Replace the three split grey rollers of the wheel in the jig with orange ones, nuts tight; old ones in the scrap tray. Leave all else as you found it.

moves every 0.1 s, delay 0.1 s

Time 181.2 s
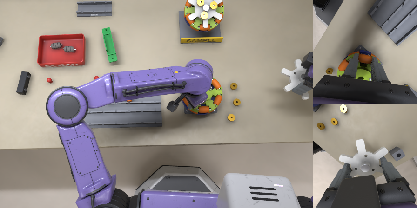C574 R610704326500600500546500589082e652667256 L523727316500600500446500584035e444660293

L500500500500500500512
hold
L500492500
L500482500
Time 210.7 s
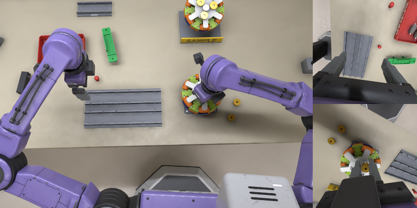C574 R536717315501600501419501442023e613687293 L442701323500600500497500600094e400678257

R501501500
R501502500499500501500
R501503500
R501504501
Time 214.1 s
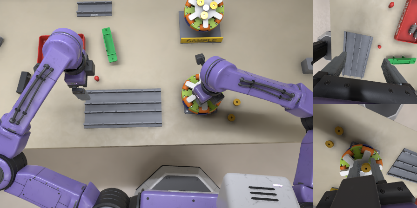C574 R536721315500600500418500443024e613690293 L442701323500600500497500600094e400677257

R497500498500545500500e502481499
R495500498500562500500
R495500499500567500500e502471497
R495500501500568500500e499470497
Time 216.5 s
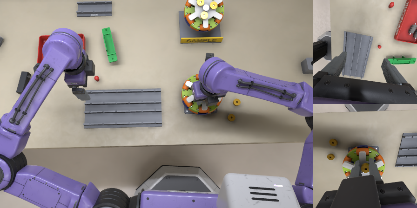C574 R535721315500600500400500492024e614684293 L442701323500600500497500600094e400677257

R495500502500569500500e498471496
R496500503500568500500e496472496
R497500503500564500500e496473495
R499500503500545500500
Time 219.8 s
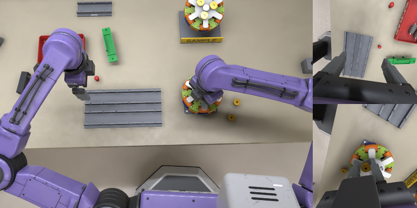C574 R533721315500600500432500573032e613671291 L442701323500600500497500600094e400677257

R505500499500432500500e502530504
R506500499500432500500e501529503
R506500500500432500500e501528502
R505500501500436500500e499526502
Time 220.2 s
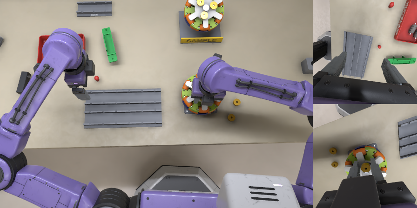C574 R535721315500600500401500488032e614685293 L442701323500600500497500600094e400677257

R503500502500455500500e498519501
R501501501500481500489
R499501499500517500500
R497500498500545500500e502482499
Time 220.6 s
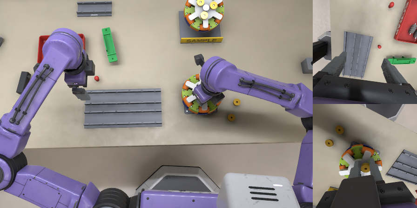C574 R536721315500600500418500443024e613689293 L442701323500600500497500600094e400677257

R495500499500562500500
R495500500500568500500e499472498
R495500501500569500500e498470497
R495500502500568500500e498471496
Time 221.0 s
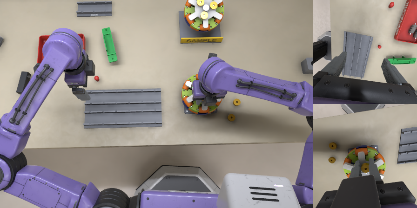C574 R535721315500600500400500503024e614682292 L442701323500600500497500600094e400677257

R496500503500568500500e497470495
R497500504500564500500e496473495
R499500503500545499500e497481496
R500500501500519499515
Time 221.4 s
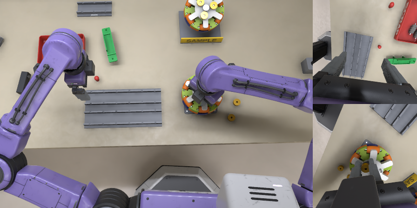C574 R533721315500600500435500576024e613672291 L442701323500600500497500600094e400677257

R502500499500484500508
R503500497500455500500e503518504
R504500496500438500500
R505500497500433500500e503530505
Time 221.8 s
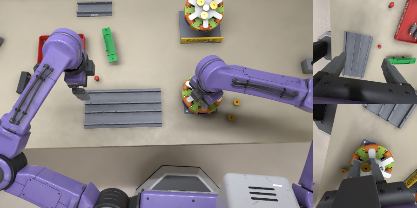C574 R533721315500600500432500573032e613672291 L442701323500600500497500600094e400677257

R505500498500432500500e502531504
R506500499500432500500e502531503
R506500501500432500500e498530503
R505500502500436500500
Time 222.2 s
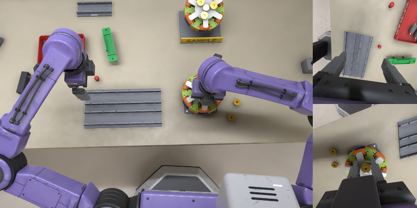C574 R535721315500600500401500489032e614685293 L442701323500600500497500600094e400677257

R503501501500455500500
R501501500500481500489
R499500499500517500500
R497499499500545500500e501480499
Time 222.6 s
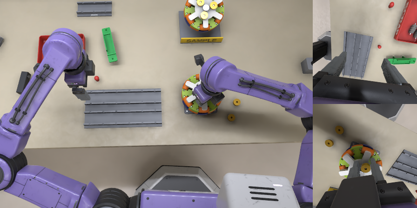C574 R536721315500600500418500443030e614689293 L442701323500600500497500600094e400677257

R495499499501562500500
R495500500501567500500e499473498
R495500501500568500500e499472497
R495499502500568500500e496472497
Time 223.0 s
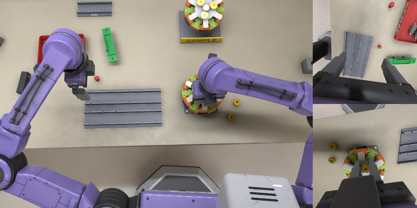C574 R535721315500600500400500503024e614681292 L442701323500600500497500600094e400677257

R496499503500569500500e496472496
R497499504500565500500e496473495
R499499503500545500500
R500499501500519500508
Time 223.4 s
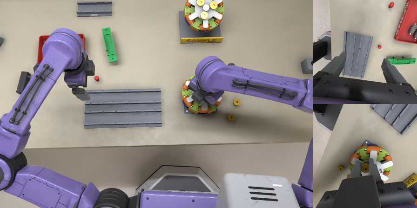C574 R532721316500600500442500581024e613670291 L442701323500600500497500600094e400677257

R502499499500483499500
R503500497500455499500e502518504
R504501496500438500500
R505501497500433500500e504531505
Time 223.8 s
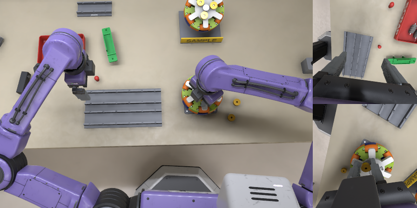C574 R533721315500600500432500573032e613671291 L442701323500600500497500600094e400677257

R506500498500432500500e502529504
R506500499500432500500e502530503
R505500501500432500500e498529503
R505500502500436500500e498527503
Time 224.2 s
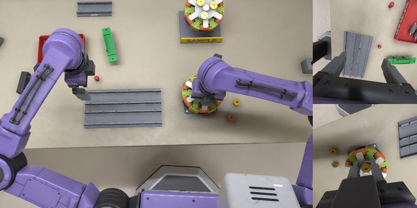C574 R535721315500600500400500499032e614682292 L442701323500600500497500600094e400677257

R503500502500455500500e498519501
hold
hold
R500500499
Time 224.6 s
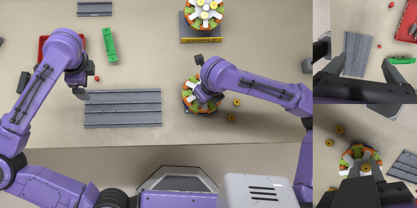C574 R536721315500600500418500443032e614689293 L442701323500600500497500600094e400677257

R500500499500500500500
R500500499500504500489
R499500499500523500500
R497500499500545500500e501480499
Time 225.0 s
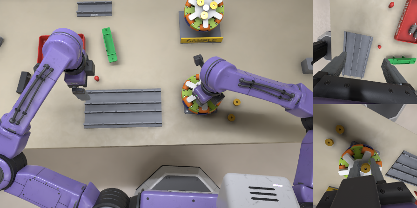C574 R536721315500600500418500443024e614689293 L442701323500600500497500600094e400677257

R495500499500562500500
R495500500500567500500e499473498
R495500502500569500500e499472497
R496500503500568500500e496473497
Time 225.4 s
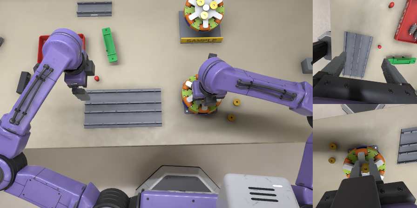C574 R534721314500600500400500503024e614681292 L442701323500600500497500600094e400677257

R496500504500568499500e495471496
R497500504500564499500e496473495
R499500503500545499500
R501500502501519500515
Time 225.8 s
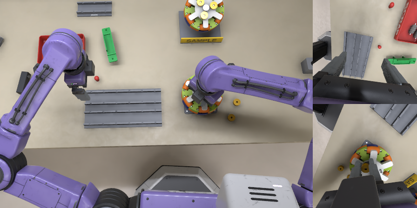C574 R533721315500600500435500576024e613672291 L442701323500600500497500600094e400677257

R503500499500484500508
R504500497500456500500e502518504
R504500496500438499500e503526505
R504500497500432500500e503530505
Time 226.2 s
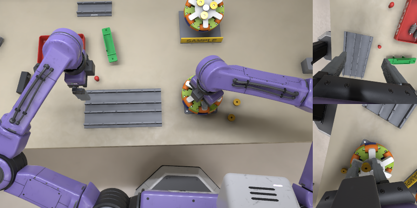C574 R533721315500600500432500573039e613672291 L442701323500600500497500600094e400677257

R505500498500432500500e502529504
R506500499500432500500e502530503
R506501501500432500500e498528503
R505500502500436500500e498527503
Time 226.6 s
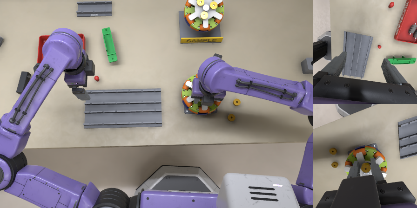C574 R535721315500600500401500489032e614685293 L442701323500600500497500600094e400677257

R503500502500455500500
R501500500500481500489
R499500499500517500500
R497500498501545500500e501480499
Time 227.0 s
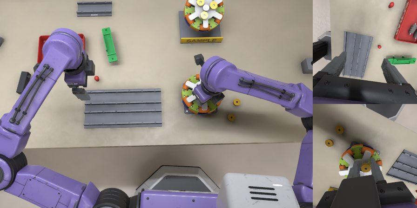C574 R536721315500600499418500443024e614689293 L442701323500600500497500600094e400677257

R495500499500562500500
R495500500500568500500e499473498
R495500501500569500500e499472497
R495500502500568500500e498471496
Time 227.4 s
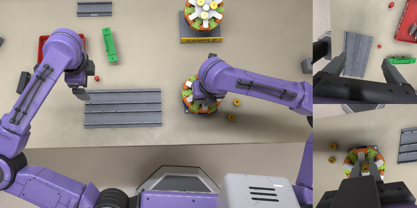C574 R534721315500600500401500514024e614679292 L442701323500600500497500600094e400677257

R496500503500568499500e495471496
R497500504500564499500e496473495
R499500503500545499500
R500500501500519500514
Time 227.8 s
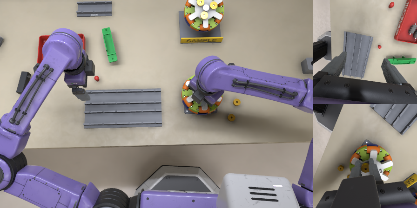C574 R533721315500600500435500576024e613672291 L442701323500600500497500600094e400677257

R502500499500484500508
R503500497500455500500e502518504
R504500497500438500500
R505500497500433500500e503530505
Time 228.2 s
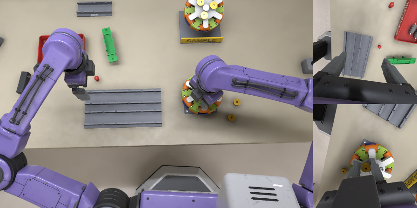C574 R533721315500600500432500573032e613671291 L442701323500600500497500600094e400677257

R506500498500432500500e502529504
R506500499501432500500e502530503
R505500500500432500500e499531503
R505500501500436500500
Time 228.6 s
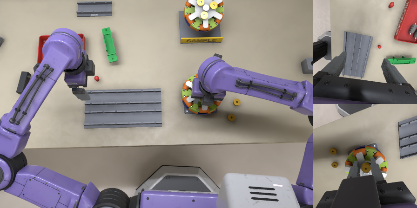C574 R535721315500600500400500499032e614682292 L442701323500600500497500600094e400677257

R503500502500455500500
R502501501500481500489
R499501499500517500500
R497500499500545500500e501480499
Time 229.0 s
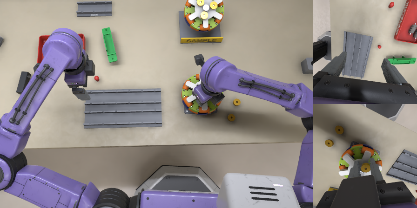C574 R536721315500600500417500444024e614688293 L442701323500600500497500600094e400677257

R495500499500562500500
R495500500500567500500e499473498
R495500501500569500500e498472497
R495500502500569499500e498471496
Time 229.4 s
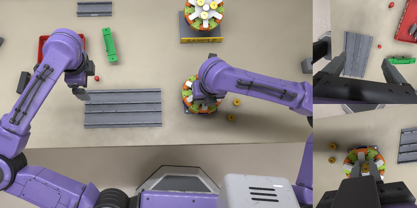C574 R535721315500600500400500503024e614681292 L442701323500600500497500600094e400677257

R496500503500568499500e495471496
R497500504500564499500e496473495
R499500503500545500500
R500500501500519500515
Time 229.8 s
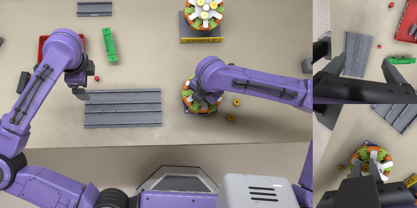C574 R533721316500600500441500581024e613670291 L442701323500600500497500600094e400677257

R502500499500483500508
R503500497500455500500e502518504
R504500497500438500500
R505500497500433500500e503529505
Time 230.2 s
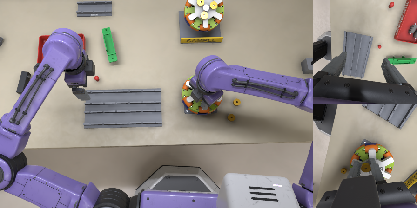C574 R533721315500600500432500573032e613671291 L442701323500600500497500600094e400677257

R506500498501432500500e503531504
R506500499501432500500e500532504
R505500501500432500500e498528503
R505500501500436500500e499525502
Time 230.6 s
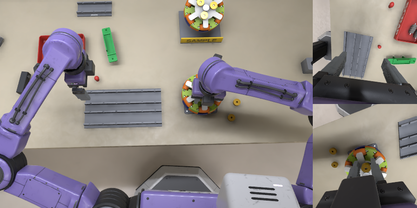C574 R535721315500600500400500499032e614682292 L442701323500600500497500600094e400677257

R503501501500455500500e498518501
hold
hold
hold
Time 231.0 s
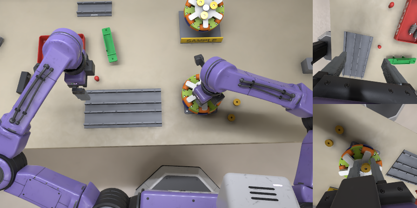C574 R536721315500600500418500442032e614689293 L442701323500600500497500600094e400677257

hold
R499500499500523500489
R497500499500547500500e501480499
R495499499500564500500
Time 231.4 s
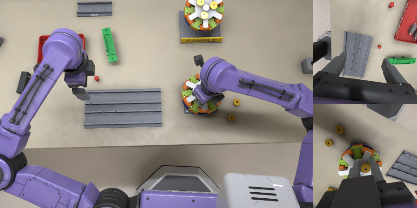C574 R536721315500600500411500454024e614686293 L442701323500600500497500600094e400677257

R495499500500568500500e499473498
R495499501500568500500e498471497
R496499502500568500500e498471496
R496499503500568499500e497470495
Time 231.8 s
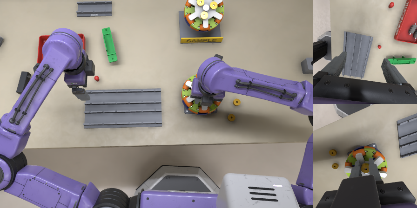C574 R534721315500600500403500524024e614679292 L442701323500600500497500600094e400677257

R497499504500565499500e495472495
R499499503500546499500
R500499502501519500514
R502499499501483500508
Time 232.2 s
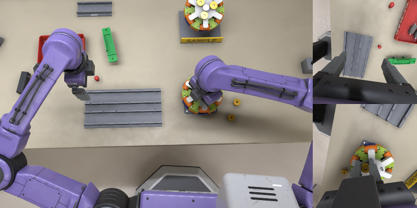C574 R532721316500600500449500586029e613669290 L442701323500600500497500600094e400677257

R503500497500455500500e503518504
R504501496500439499500
R505501497500433499500e503529505
R506500498500432500500e503531504
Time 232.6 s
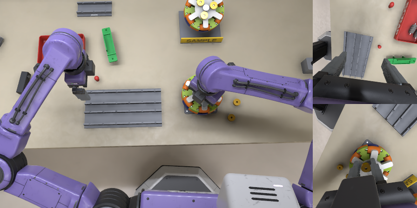C574 R533721315500600500419500558032e614674291 L442701323500600500497500600094e400677257

R506500499500432500500e500532504
R506500501500432500500e499530503
R505501501500436500500e498527502
R503500501500455500500e498519501
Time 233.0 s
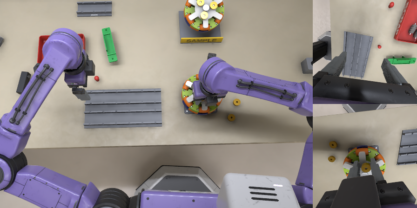C574 R536721315500600500405500468032e614687293 L442701323500600500497500600094e400677257

R501500501500481500489
R499500500500517500500
R497500498500545500500e501480499
R495500499500562500500
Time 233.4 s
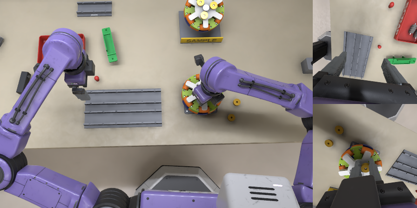C574 R536721315500600500411500455024e614686293 L442701323500600500497500600094e400677257

R495500500500568500500e498471498
R495500501500569500500e498471497
R495500502500569500500e498472496
R496500503500568500500e495471496
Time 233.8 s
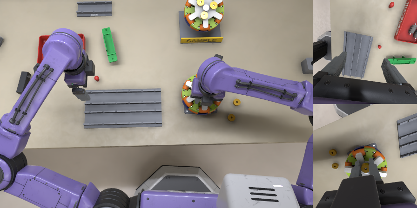C574 R534721315500600500403500524024e614679292 L442701323500600500497500600094e400677257

R497500503500564500500e496473495
R499500503500545499500
R500500501500519499514
R502500499500484499508
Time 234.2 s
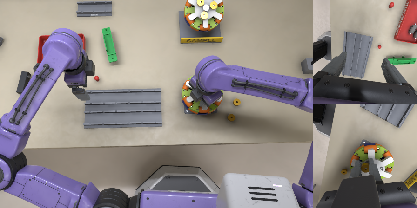C574 R533721316500600500446500584024e613670290 L442701323500600500497500600094e400677257

R503500497500455500500e503519504
R504500497500438500500
R505500497500433500500e504531505
R505500498500432500500e503530504
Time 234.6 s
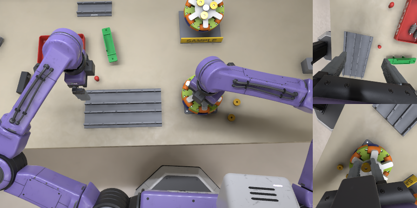C574 R534721315500600500413500549032e614676292 L442701323500600500497500600094e400677257

R505500499500432500500e500532504
R505500501500432500500e499530503
R505501501500436500500e498527502
R504501501500455500500e498518501
